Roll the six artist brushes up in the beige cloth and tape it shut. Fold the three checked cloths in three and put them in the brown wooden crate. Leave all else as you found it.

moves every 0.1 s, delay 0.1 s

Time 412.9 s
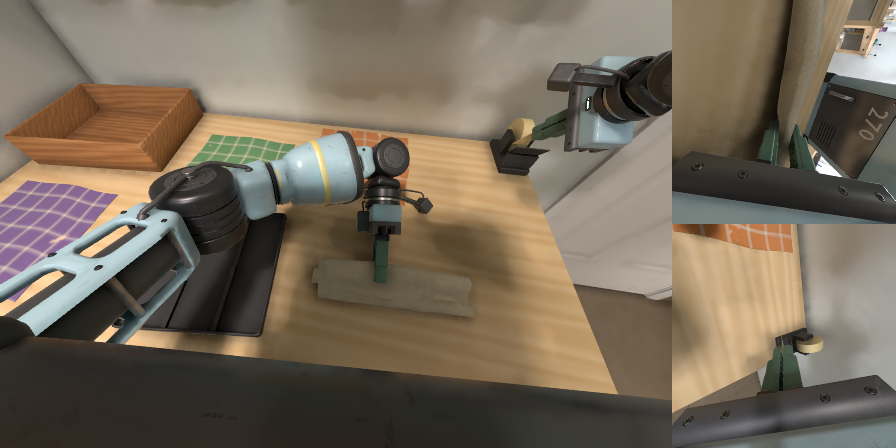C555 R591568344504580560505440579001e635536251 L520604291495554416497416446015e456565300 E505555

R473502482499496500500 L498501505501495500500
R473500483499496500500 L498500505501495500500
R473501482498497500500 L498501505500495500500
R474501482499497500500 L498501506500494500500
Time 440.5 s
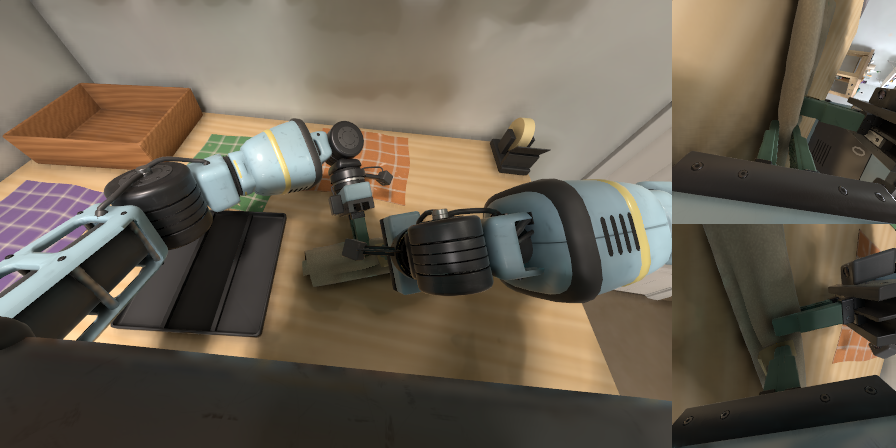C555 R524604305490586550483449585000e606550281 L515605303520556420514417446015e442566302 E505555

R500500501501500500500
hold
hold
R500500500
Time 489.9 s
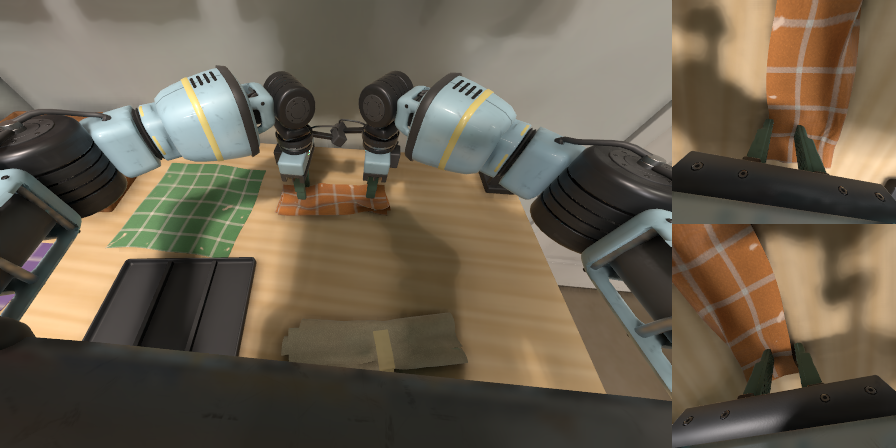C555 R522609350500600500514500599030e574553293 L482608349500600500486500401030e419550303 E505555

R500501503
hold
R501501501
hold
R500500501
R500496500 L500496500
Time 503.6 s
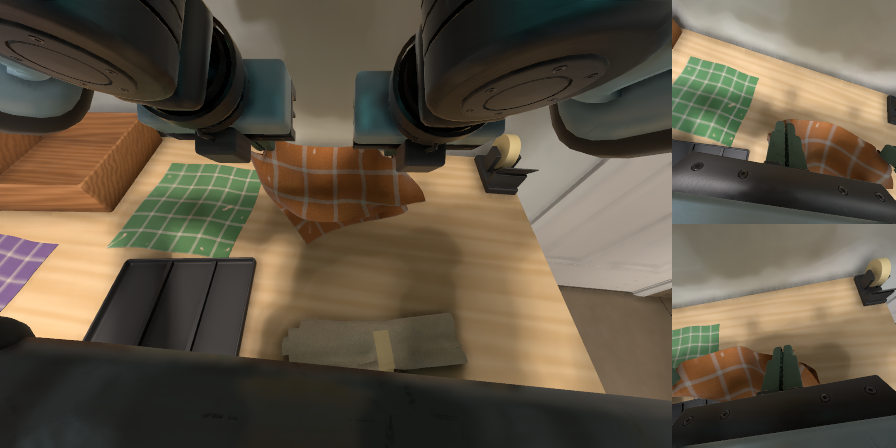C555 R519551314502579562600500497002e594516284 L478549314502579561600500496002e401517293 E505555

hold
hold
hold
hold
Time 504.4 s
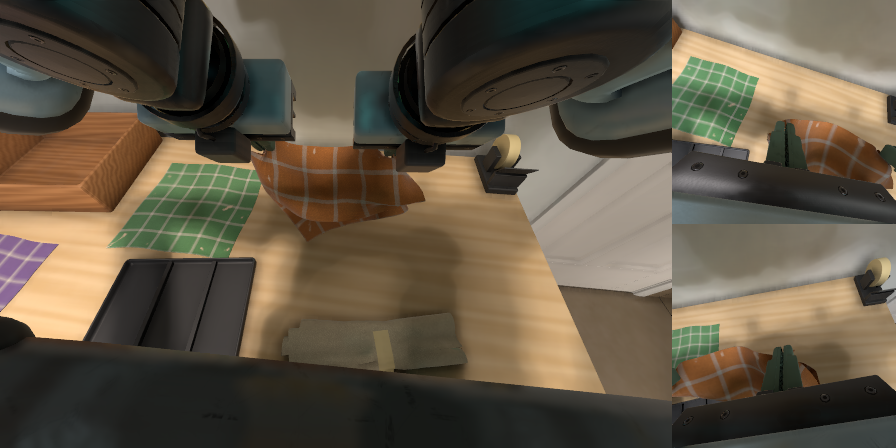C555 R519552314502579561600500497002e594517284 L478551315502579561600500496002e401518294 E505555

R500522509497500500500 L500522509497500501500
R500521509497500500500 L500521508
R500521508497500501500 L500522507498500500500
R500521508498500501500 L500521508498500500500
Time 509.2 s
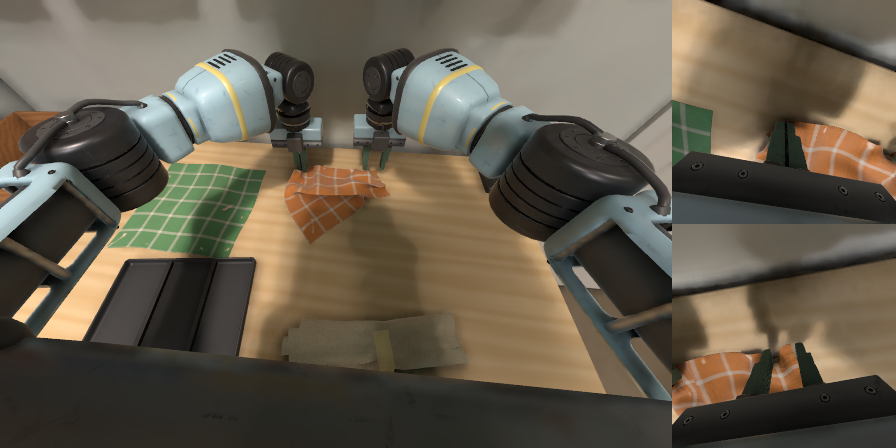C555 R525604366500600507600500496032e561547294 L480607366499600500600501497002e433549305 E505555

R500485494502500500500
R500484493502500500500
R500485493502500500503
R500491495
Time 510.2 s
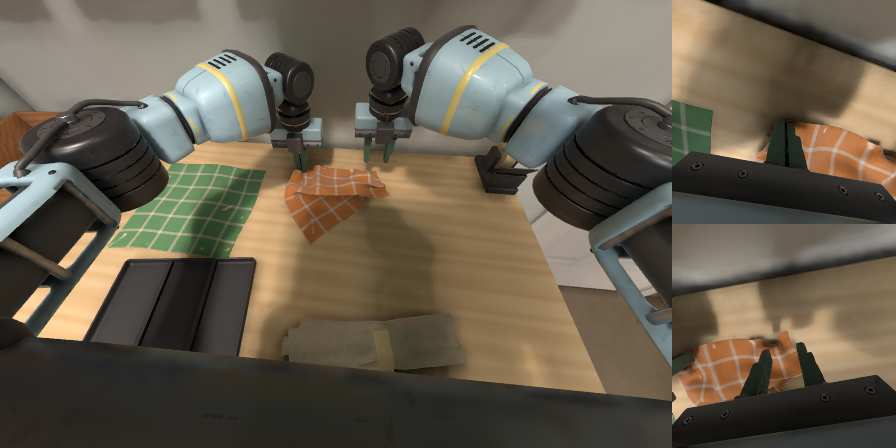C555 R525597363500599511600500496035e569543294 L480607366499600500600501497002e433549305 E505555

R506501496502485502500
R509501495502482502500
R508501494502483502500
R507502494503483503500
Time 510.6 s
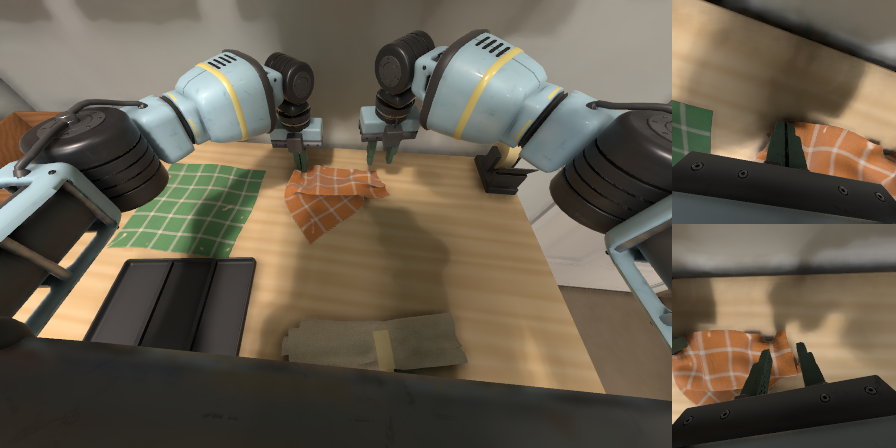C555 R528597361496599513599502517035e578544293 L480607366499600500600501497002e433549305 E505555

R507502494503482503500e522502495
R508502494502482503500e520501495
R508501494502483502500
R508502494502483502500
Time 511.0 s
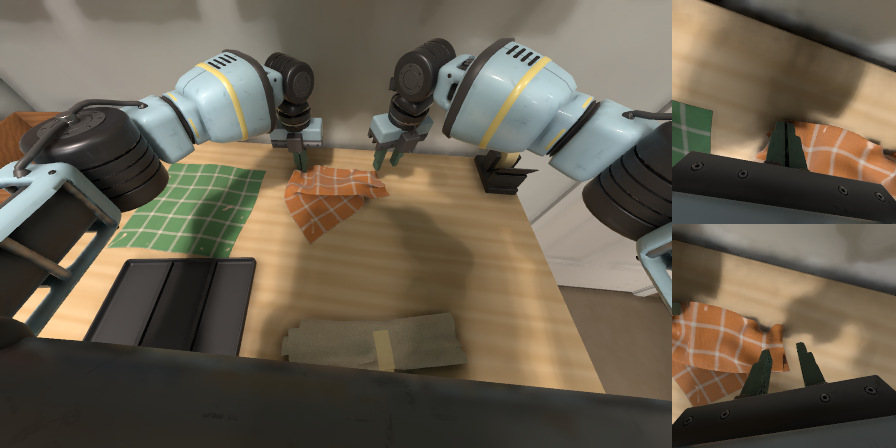C555 R531598358488598515591505542035e587545290 L480607366499600500600501497002e433549305 E505555

R508501494502483502500 L500500500
R508501494502482503500
R507501494502482503497
R507502494502483502500
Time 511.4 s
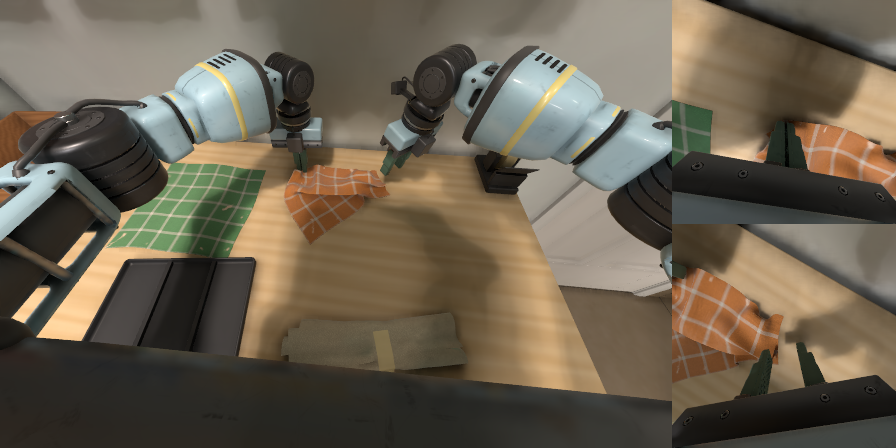C555 R535598356481597514576506564035e594548288 L480607366499600500600501497002e433549305 E505555

R507502494503483502500
R508501494503483503500
R508501493502483503500e512501494
R508501493502482502500
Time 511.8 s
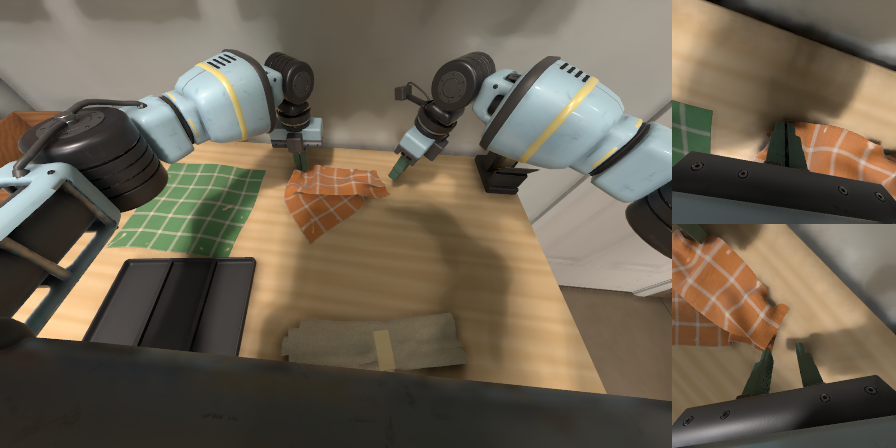C555 R538599353474596512557505582032e600549285 L480607366500600500600500497002e433549305 E505555

R508501493502482502500 L500500500
R508503493502483502500
R508501494503483503500
R508501493502482503500
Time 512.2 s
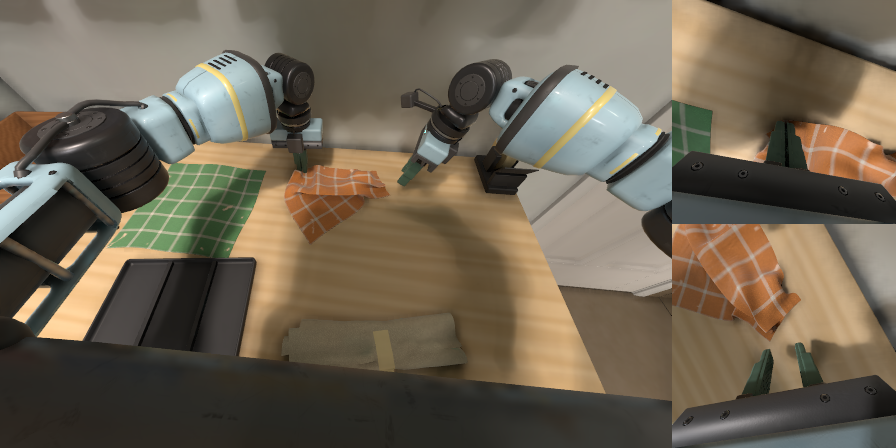C555 R541600350468594508534503594032e604551283 L480607366499600500600501497002e433549305 E505555

R508501493502482502500
R508501493503483502500
R507502493502484502500
R505501496501490502500
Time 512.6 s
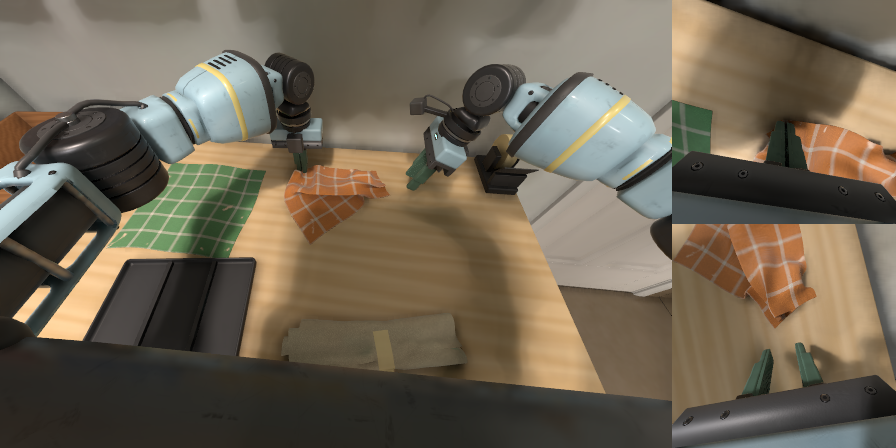C555 R545600347463593503508500600032e606553281 L480607366500600500600500497002e433549305 E505555

hold
R500500500
hold
R499501500500499499492
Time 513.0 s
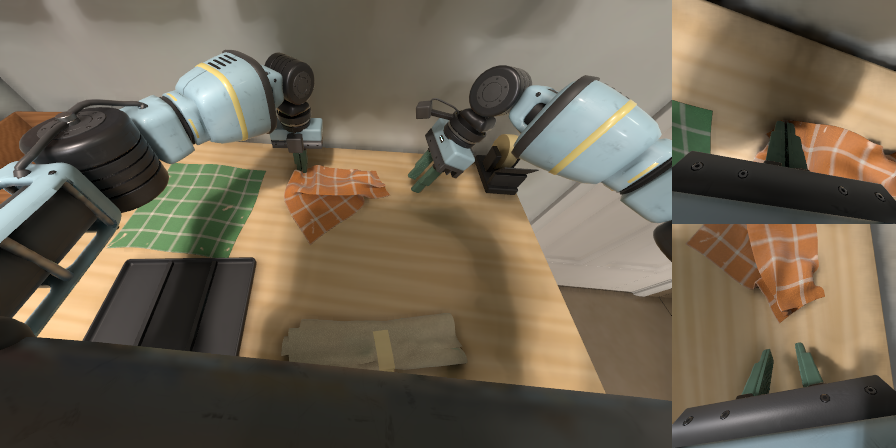C555 R545601346462593501502500600032e607554281 L480607366499600500600501497002e433549305 E505555

R495502499500497497500
R489503498500496495488
R487504497501495494500e489494508
R487504497501494494493
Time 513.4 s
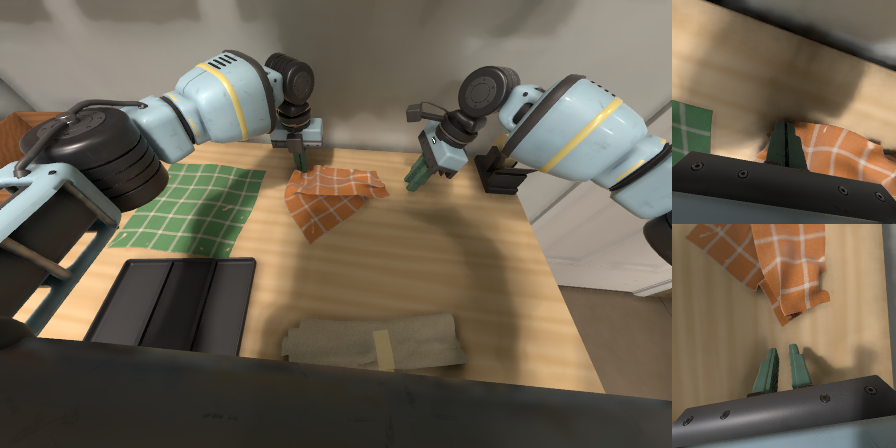C555 R542602345468595499496500600016e603552283 L480607366499600500600501497002e433549305 E505555

R487504497500494494500
R486504498500494494492
R487504498500494494500
R488504497501495494500
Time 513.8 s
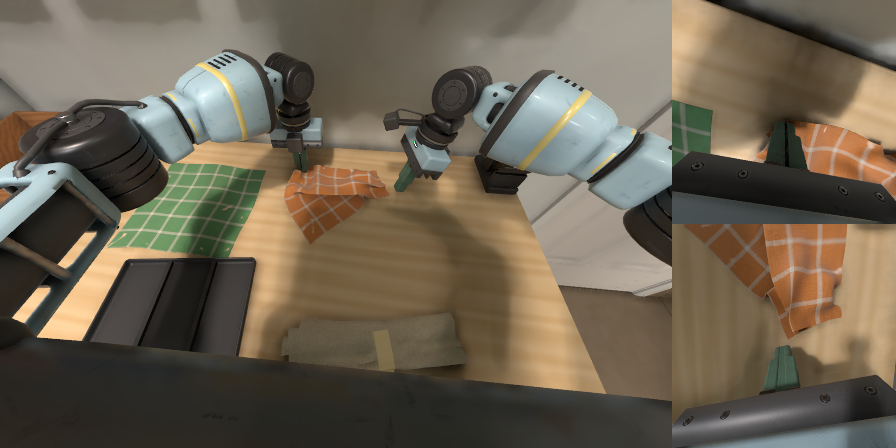C555 R536603344477597497487500599000e597551286 L480607366499600500600501497002e433549305 E505555

R490504498501496495500
R493504500500498496500
R493504501500499497500
R494504501501498497500
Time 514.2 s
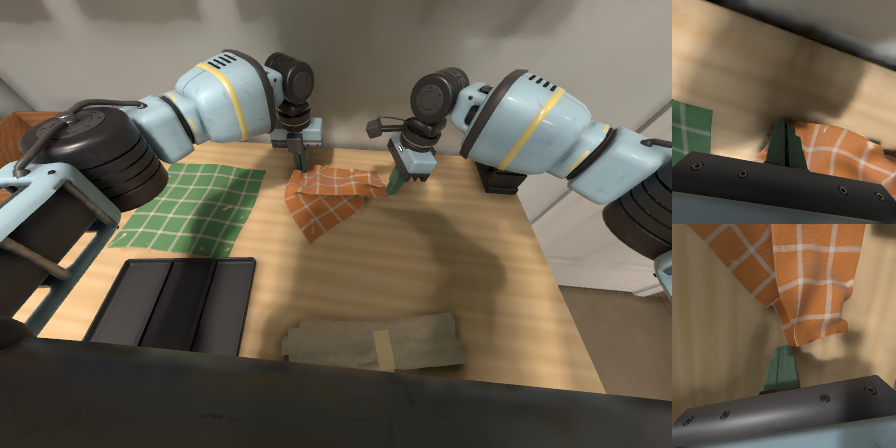C555 R532605344483599497483500599000e592551288 L480607366499600500600501497002e433549305 E505555

R494504500501498497500
R495503500501499497500
R496502500
hold
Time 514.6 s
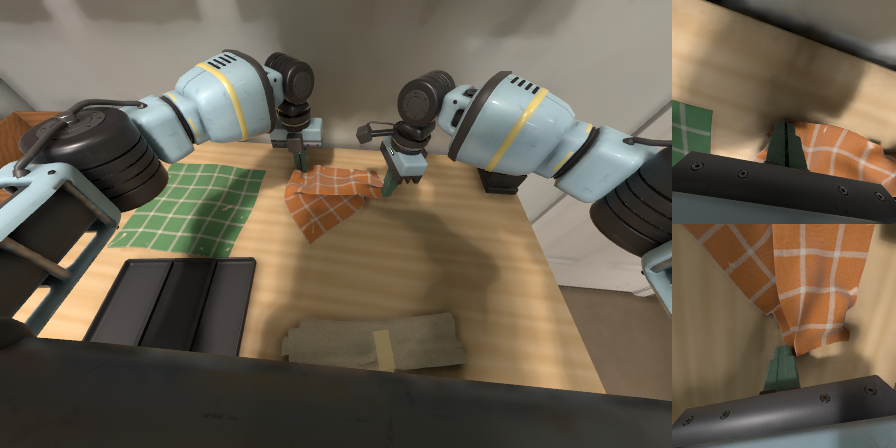C555 R530606344487599498481500598000e590551289 L480607366499600500600501497002e433549305 E505555

hold
hold
R500501501500499499500
R500503501500498497500
R500503501501498496500
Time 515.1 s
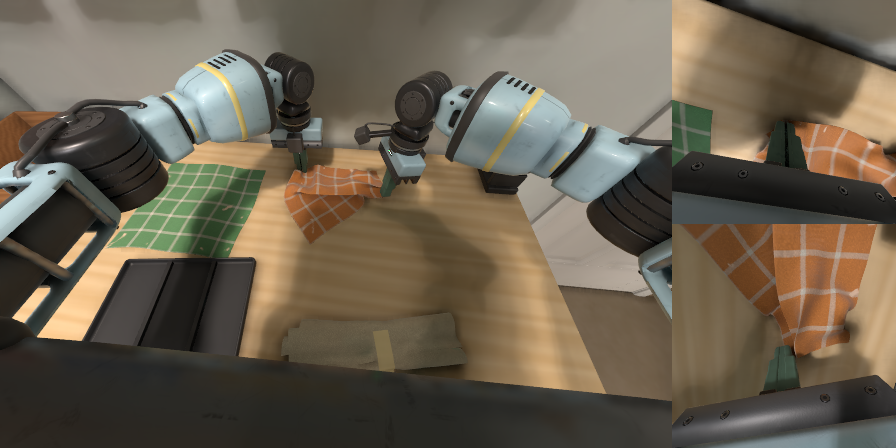C555 R530607344489599498480500598000e588550290 L480607366499600500600501497002e433549305 E505555

R500503501501498497500
R499503501500498497500
R499504501500499497500
R499502501501499498500
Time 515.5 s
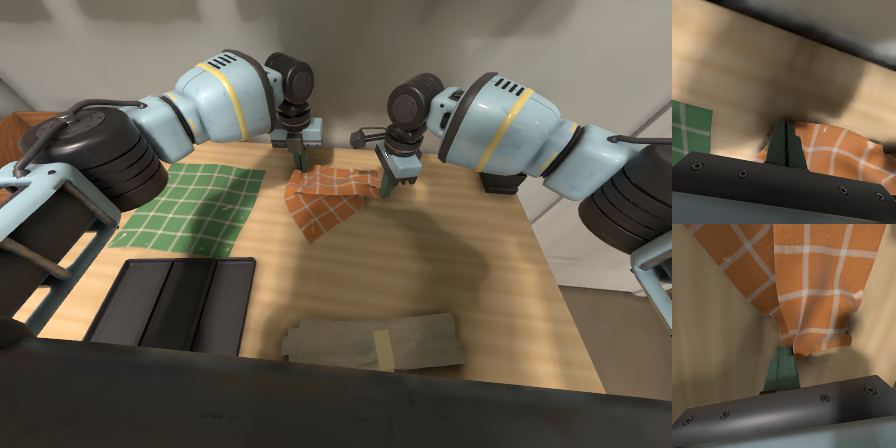C555 R530608345493600498478501597000e587550290 L480607366499600500600501497002e433549305 E505555

hold
hold
hold
R500502500
R500504500
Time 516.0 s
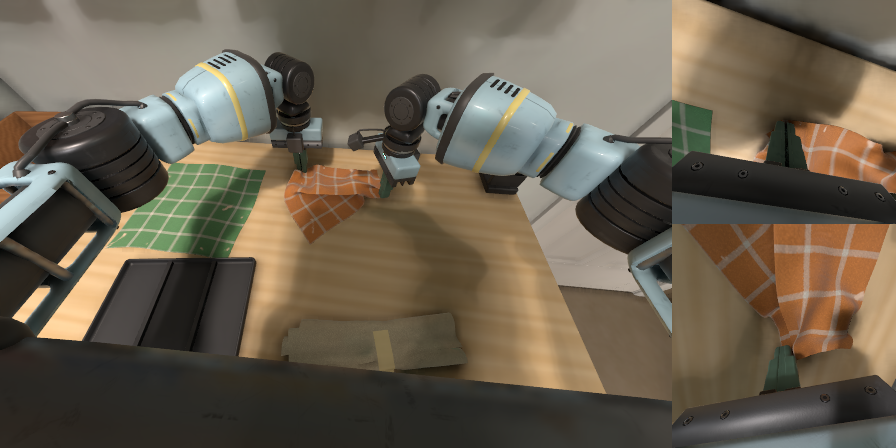C555 R530609345494600499477500597000e586550290 L480607366499600500600501497002e433549305 E505555

R500505500
R500505500
R500506500
hold
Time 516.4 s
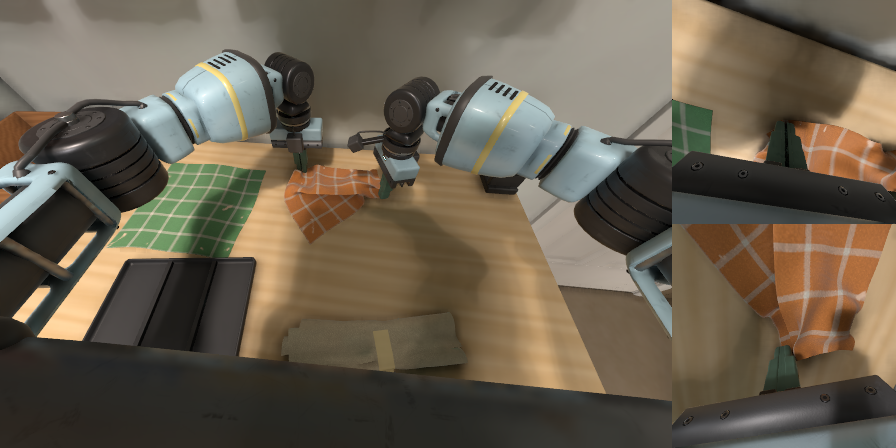C555 R530610345494600499477500597000e586551291 L480607366499600500600501497002e433549305 E505555

hold
R500505500
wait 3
L500497500501500500500
L499495500502500500500
L499495499503500499500
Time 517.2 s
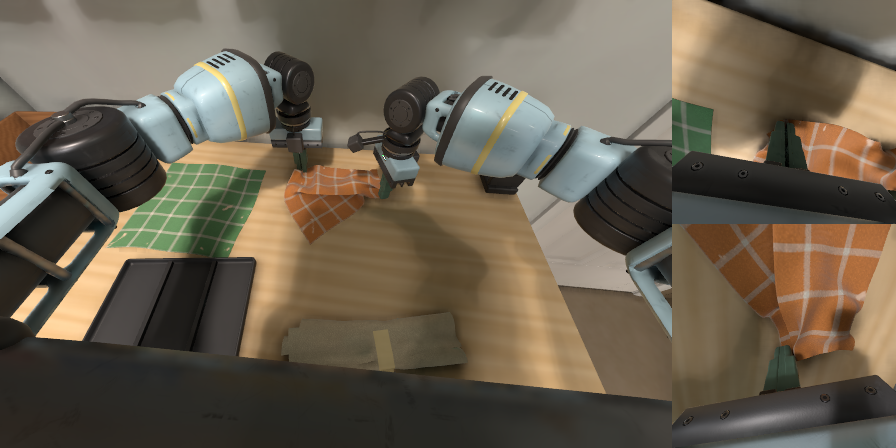C555 R530610345495600499477500597000e586551291 L480606366499600502600501497002e431549305 E505555

L499495499
L500494499502500500500
L500494500503500500500
L499495500503500500500
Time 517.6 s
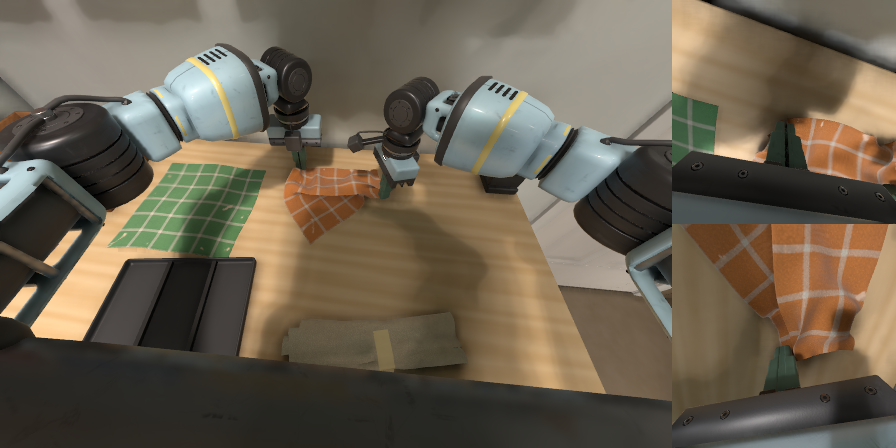C555 R530610345494600499477500597000e586551291 L480603365500600506600500497002e428548305 E505555

L499496499502500500500e494494500
L500495499502499500500
L499495499502499500500
L499495500503500499500
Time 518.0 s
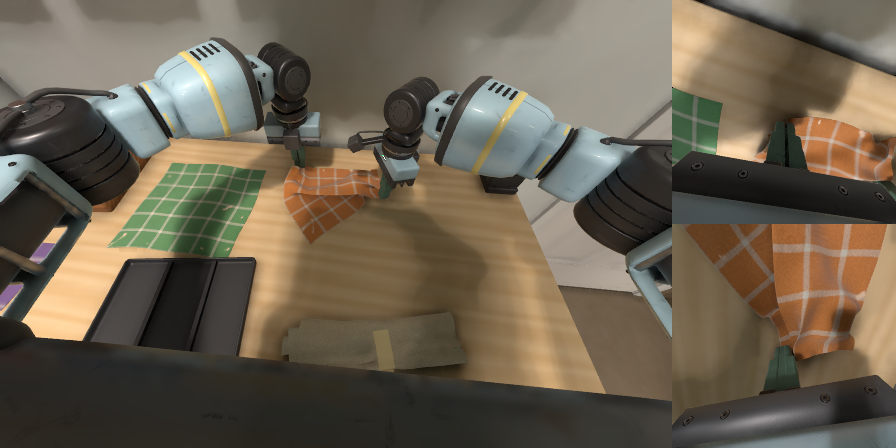C555 R530610345494600499477500597000e586551291 L479601365500600509600500498002e425546305 E505555

L500495500
L500495500502500500500
L500495499503500500500
L499495499503500500500
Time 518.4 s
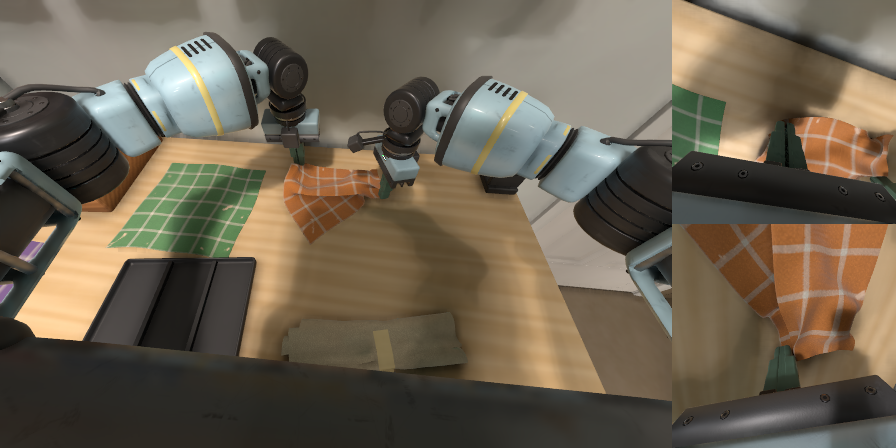C555 R530610345495600499477500597000e586551291 L479599364501599513600500498002e423545304 E505555

L499495499502500500500
L499495500502500500500
L499495499502500500500
L499495499503500500500
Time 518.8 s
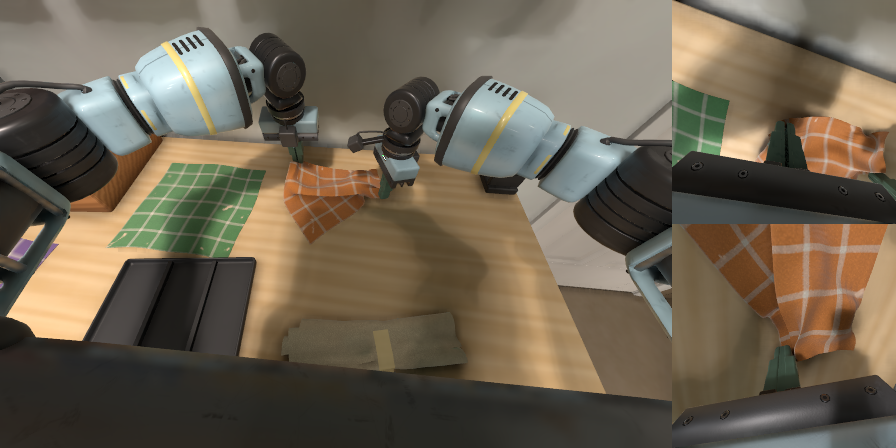C555 R530610345495600499477500597000e586551291 L479596364501599517600499498002e420544304 E505555

L500495498503500500500
L499496498502500500500
L499496499502500500500
L499495499502500500500
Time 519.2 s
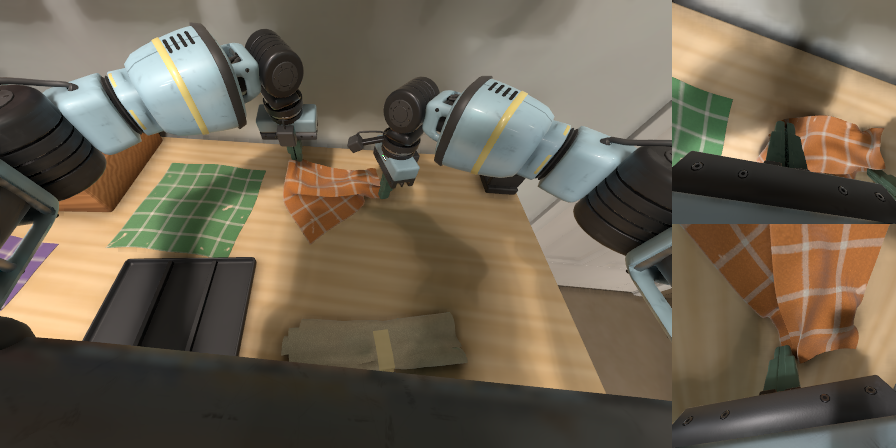C555 R530610345495600499477500597000e586551291 L478594363501598521600499498002e417543303 E505555

L499495499502500500500
L499496498502500500500
L499496499503500500500
L499495499503500500500
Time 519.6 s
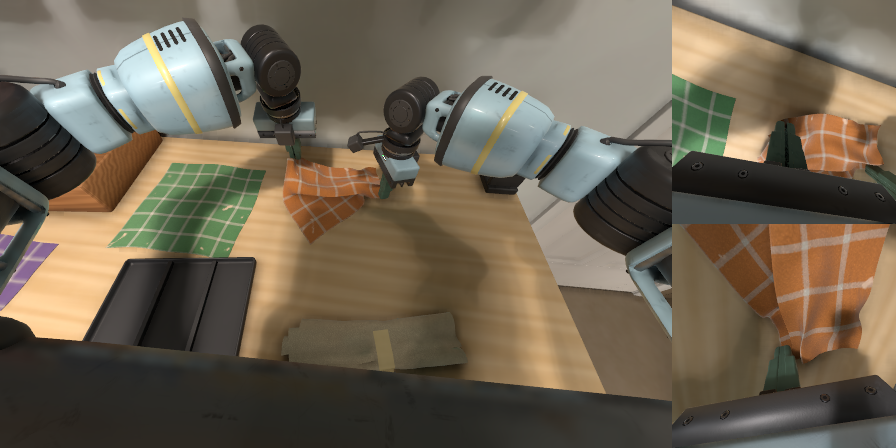C555 R530610345495600499477500597000e586551291 L478592362501597525600499498002e415542303 E505555

L499495499502500500500
L500495498502500500500
L499495499502500500500
L499495499502500500500
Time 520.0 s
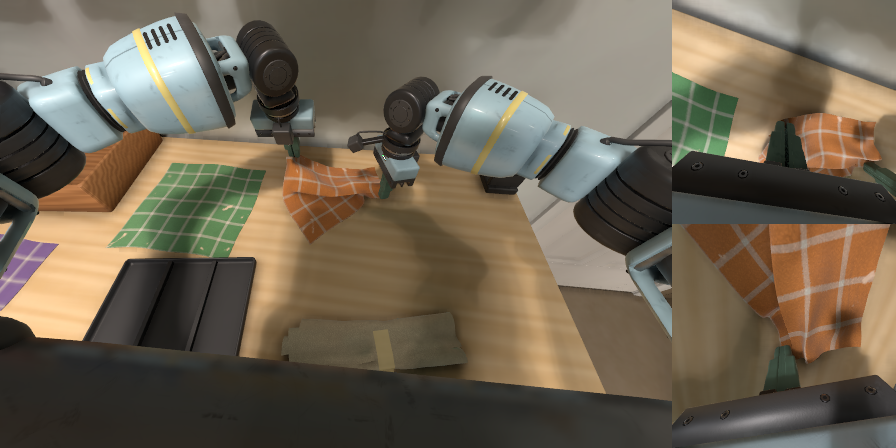C555 R530610345495600499477500597000e586551291 L477589361501596528600499498002e413541302 E505555

L499495499503500500500
L500496498503500500500
L499496498502500500500e495494498
L499495499502500500500
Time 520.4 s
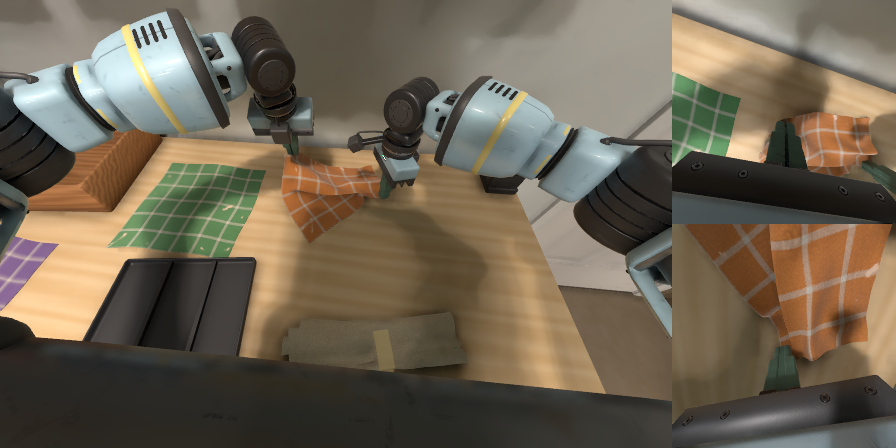C555 R530610345495600499477500597000e586551291 L477587360501595532600499498002e411539301 E505555

L499495499502500500500
L499496498502500500500
L499495499503500500500
L499495499503500500500
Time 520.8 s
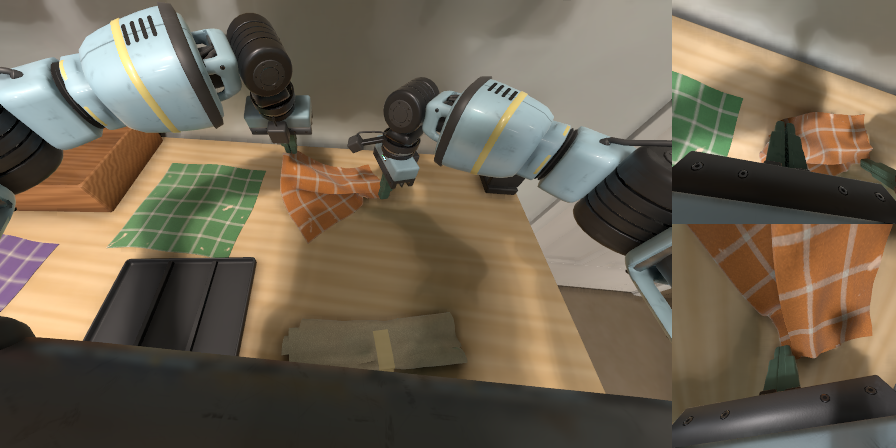C555 R530610345495600499477500597000e586551291 L477585359501593536600499498002e409538301 E505555

L499495499502500500500
L498495499502500500500
L498495499502500500500
L498496499502500500500
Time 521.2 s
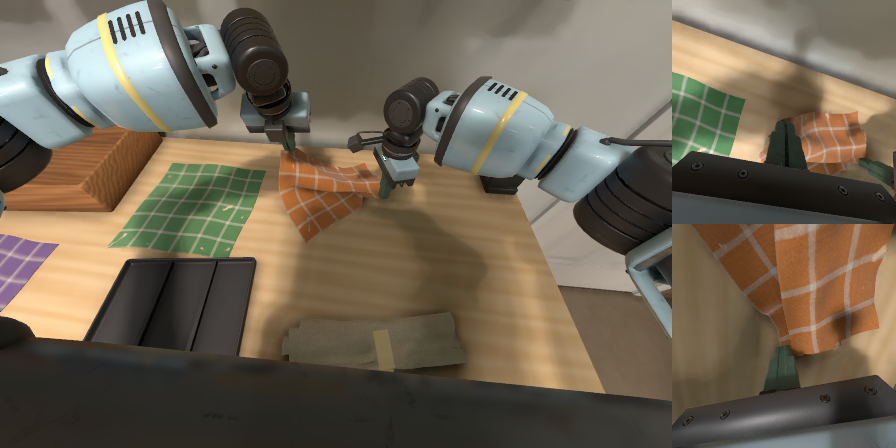C555 R530610345495600499477500597000e586551291 L476583358501592539600499498002e407537300 E505555

L498496500503500500500
L498495500503500500500
L497495500502500500500
L497495499502500500500
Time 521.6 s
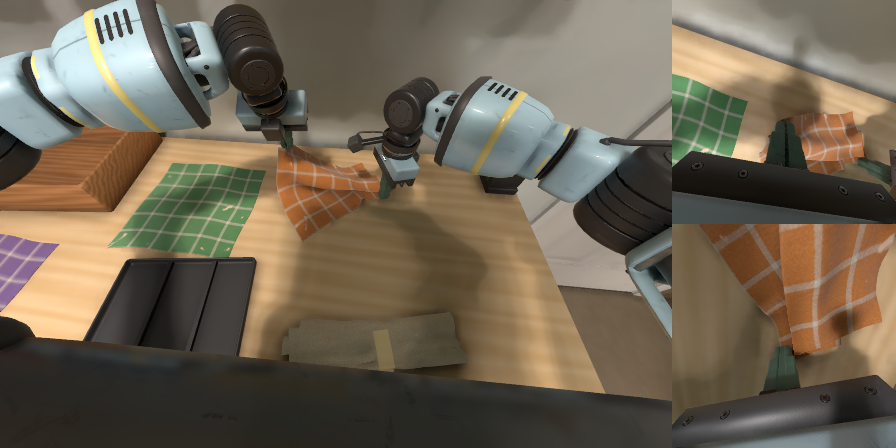C555 R530610345495600499477500597000e586551291 L475581358502591542600499498002e405536299 E505555

L497496499503500500500
L498496499503500500500
L498495500502500501500
L497495500502500501500
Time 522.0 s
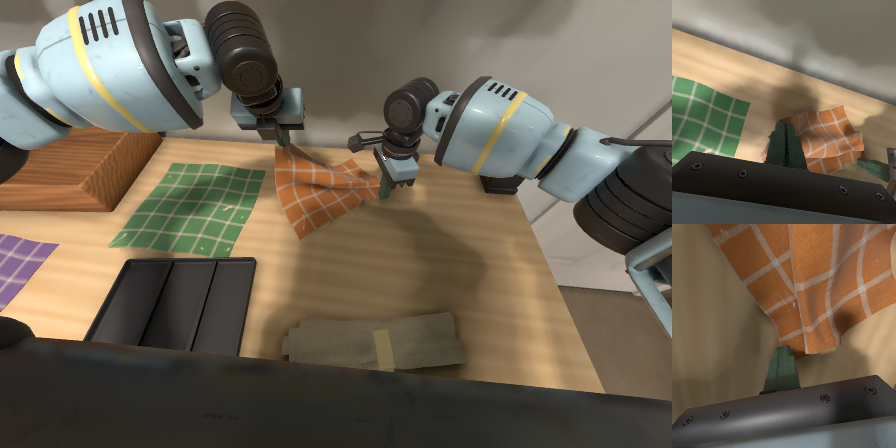C555 R530610345495600499477500597000e586551291 L474578357501589546600500498002e404536299 E505555

L497495499503500500500
L497496499
L498496500502500500500
L498496500503500500500
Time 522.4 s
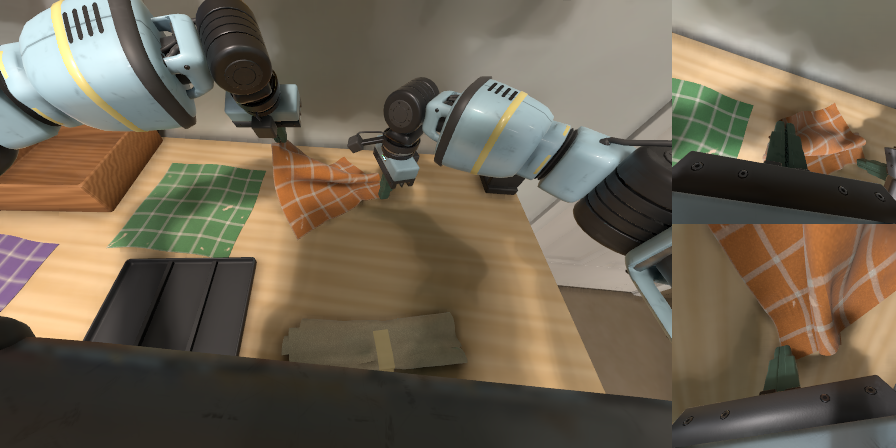C555 R530610345495600499477500597000e586551291 L473576357501587549600500498002e402535298 E505555

L497495499503500500500
L497495499502500500500
L497495500502500500500
L497496500
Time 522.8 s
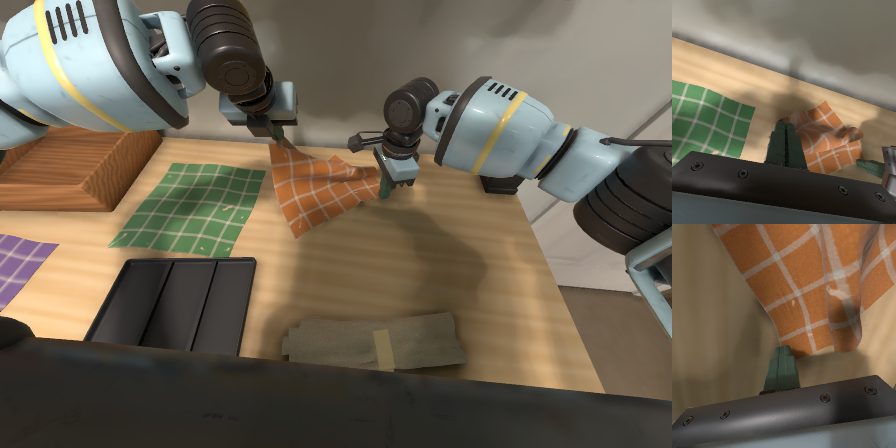C555 R530610345495600499477500597000e586551291 L471574356501585553600500498002e400534297 E505555

L497496500501500500500
L497496500501500500500
L496496500501500500500
L496496500501500500500
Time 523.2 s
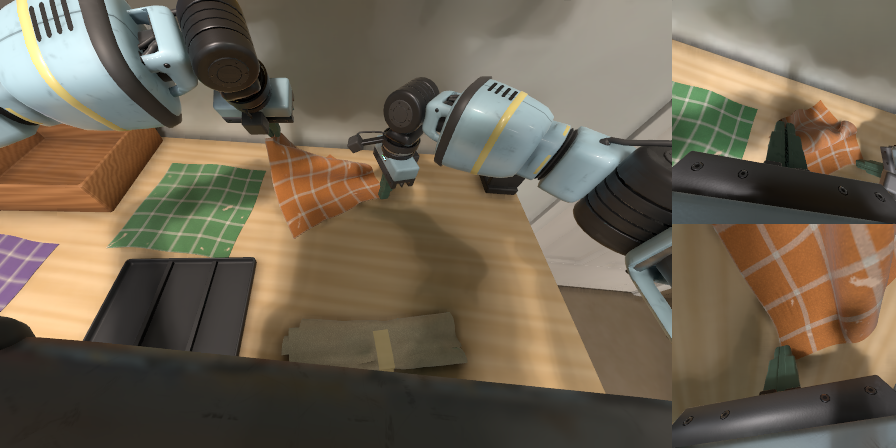C555 R530610345495600499477500597000e586551291 L470572356501584554600499498002e399534296 E505555

L496496500501500500500
L496496500501500500500e495496497
L496496500501500500500e496493497
L497496500501500500500e497497498
